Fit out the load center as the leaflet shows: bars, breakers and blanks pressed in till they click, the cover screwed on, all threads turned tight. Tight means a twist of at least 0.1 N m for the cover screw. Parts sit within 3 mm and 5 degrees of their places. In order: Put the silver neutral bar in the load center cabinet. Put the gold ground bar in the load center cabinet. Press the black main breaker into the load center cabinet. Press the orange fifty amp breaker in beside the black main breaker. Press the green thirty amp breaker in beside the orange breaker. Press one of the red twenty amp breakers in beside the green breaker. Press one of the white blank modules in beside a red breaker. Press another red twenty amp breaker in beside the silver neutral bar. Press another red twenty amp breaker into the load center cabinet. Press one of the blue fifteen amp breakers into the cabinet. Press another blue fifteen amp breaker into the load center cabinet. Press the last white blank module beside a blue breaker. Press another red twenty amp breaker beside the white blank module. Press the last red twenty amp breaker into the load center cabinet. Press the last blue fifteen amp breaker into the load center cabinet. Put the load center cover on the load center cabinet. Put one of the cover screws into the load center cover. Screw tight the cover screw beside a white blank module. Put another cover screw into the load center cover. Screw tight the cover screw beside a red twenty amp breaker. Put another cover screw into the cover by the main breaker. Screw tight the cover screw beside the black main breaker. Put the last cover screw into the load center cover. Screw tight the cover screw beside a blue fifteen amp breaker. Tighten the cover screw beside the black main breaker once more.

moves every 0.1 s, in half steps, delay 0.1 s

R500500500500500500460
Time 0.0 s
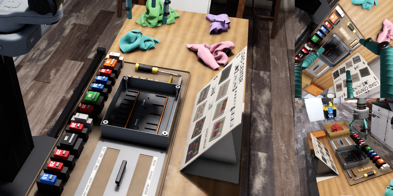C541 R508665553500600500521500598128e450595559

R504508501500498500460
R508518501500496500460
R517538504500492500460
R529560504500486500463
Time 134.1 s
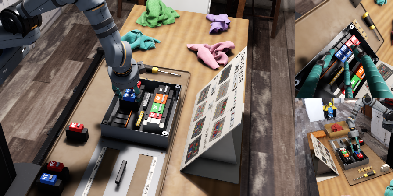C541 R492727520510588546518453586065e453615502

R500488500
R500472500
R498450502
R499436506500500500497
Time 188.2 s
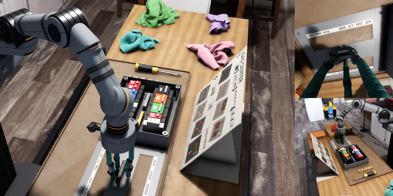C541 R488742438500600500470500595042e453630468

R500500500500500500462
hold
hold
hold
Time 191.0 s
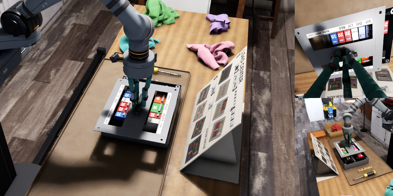C541 R501718500500600500470500595022e454611514

R513504561e510508537
R510504539
R505506521
R501504510
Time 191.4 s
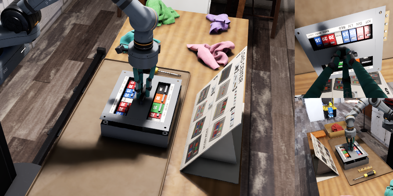C541 R504719511500600500470500595022e456612520

hold
hold
R500496500
hold
hold
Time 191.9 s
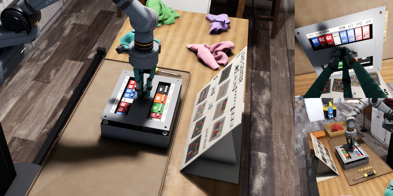C541 R504720512500600500469500595022e456612520

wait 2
R498498498498502500500
R498502498
R500506500
R500508500
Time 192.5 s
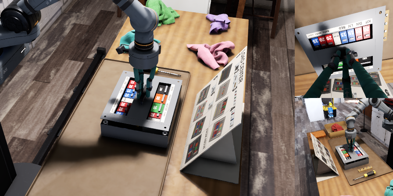C541 R504721512500600500470500595022e456613521

R500508500
R498510500
R498510500
R498508498
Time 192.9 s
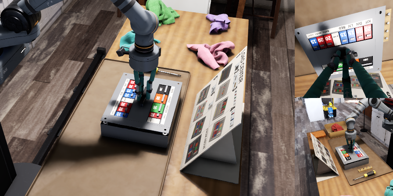C541 R504724512500600500470500595022e457614520

R500504498
hold
R500498500
hold
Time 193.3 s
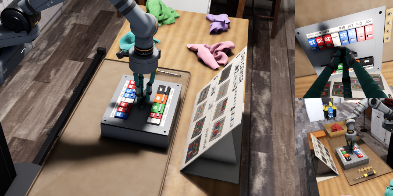C541 R504725512500600500470500595022e458615520

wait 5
R500496500
R500498500
R500500500500498500500
R500500500
R500500500
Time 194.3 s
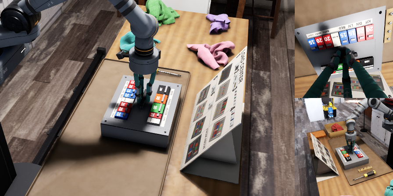C541 R504726512500600500469500595022e459616520

R500500500
hold
R498498500498500500500
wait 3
R500500500498500500522
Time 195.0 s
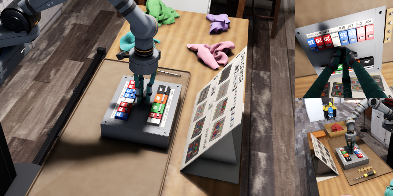C541 R504727512500600500470500595022e459616520

hold
hold
hold
R498500500
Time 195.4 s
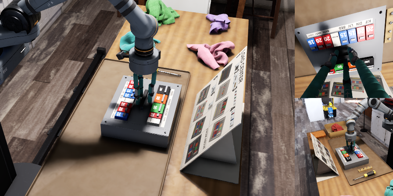C541 R504726512500600499470501595041e459616520

hold
hold
hold
R500486500
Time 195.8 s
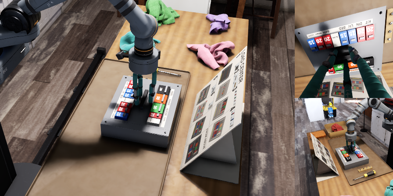C541 R504726512500600499470501595044e459616521

R500470502
R498460510
R496460525500498500475
R489474550500484502500
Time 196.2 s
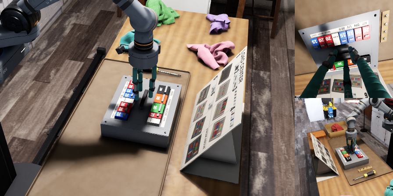C541 R504720513500600499470501595044e456613521

R484490571500468502500
R481498590500460500500
R477500606500458500500
R476500611500460500500
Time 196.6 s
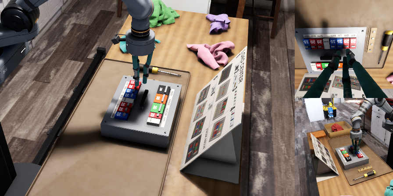C541 R499718533500600499445501583019e452608534

R476502611500458502500
R477510606502450502500
R477522603502444502500
R480542586502462500500
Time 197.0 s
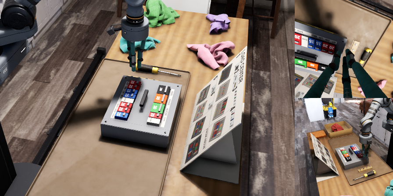C541 R494720556500600499418500558019e450609547

R485560565
R492564540
R497556521500500500500
R499540506
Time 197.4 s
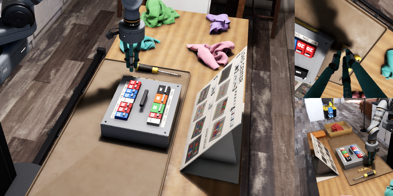C541 R492733566499600499415500552019e453616555

R500524500
R500510500
hold
hold
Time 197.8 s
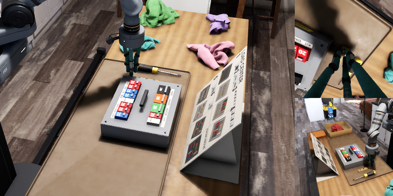C541 R491736567500600499415500552019e454618556

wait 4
R502508498
R502516498
R502522498502500500500
R502524498
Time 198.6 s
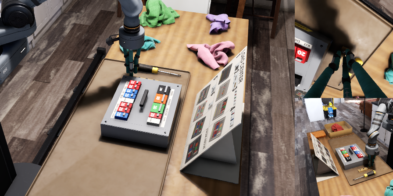C541 R492738566500600499415500552019e455619556

R500520498
R500512500
hold
R500502500
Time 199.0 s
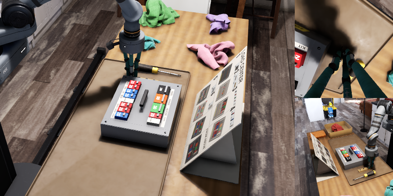C541 R492742566500600500415500552019e457622555

R500500500500500500487
hold
hold
hold
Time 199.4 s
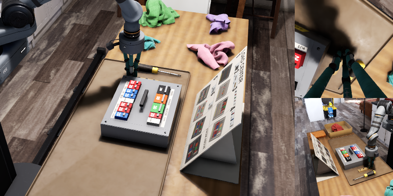C541 R492742566500600500415500552015e457622555

hold
hold
R500500500500500500496
hold
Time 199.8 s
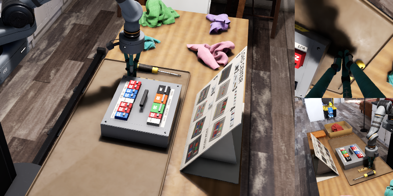C541 R492742566500600500415500552010e457622555

hold
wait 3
R500488500
R502470498
R503444491
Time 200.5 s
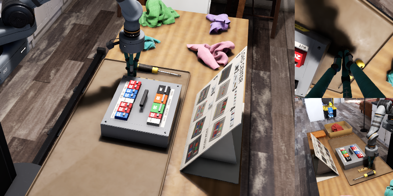C541 R492740566500600500415500552009e456621555

R504422483
R509412466
R516418447e476462463
R526438427500488500500
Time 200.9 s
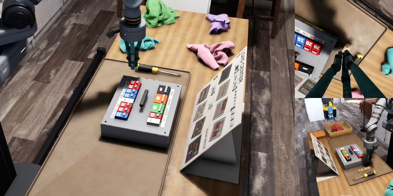C541 R493724561500600500415500552009e451611551

R529458413498476500500
R532480402498474502500
R535494396500478502500
R535500398500480500500
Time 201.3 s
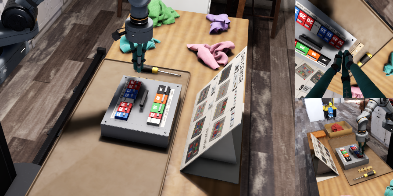C541 R500716542500600500408500538009e451608539

R533502398500480498500
R532502400500480498500
R534500400498480500500
R533500398498482500500
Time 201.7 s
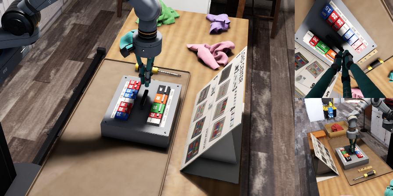C541 R508716520500600500403500524009e457610524

R535500398500482498500
R534500400500480498500
R534500400500480500500
R532504406500478500500
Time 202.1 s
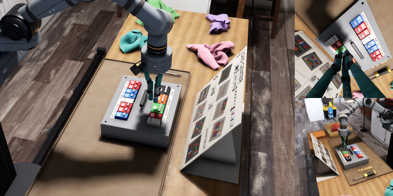C541 R515716498500600500400500509009e462616509

R529506413500476498500
R525512425500482498500
R521518438500490498500
R517528453
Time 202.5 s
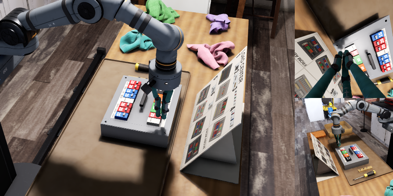C541 R522718478500600500400500494009e467628493

R513532466
R507528481
R503520493
hold
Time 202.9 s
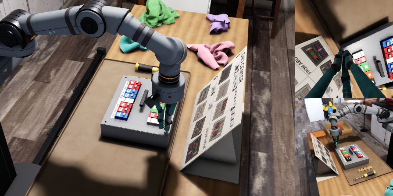C541 R524724474500600500400500494009e469635489

hold
hold
R500500500
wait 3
R502504500500498500500
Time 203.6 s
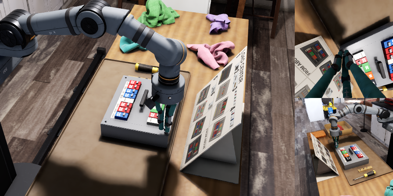C541 R524725474500600500400500494009e469635489

R504508501
R504508501
R502508500
hold
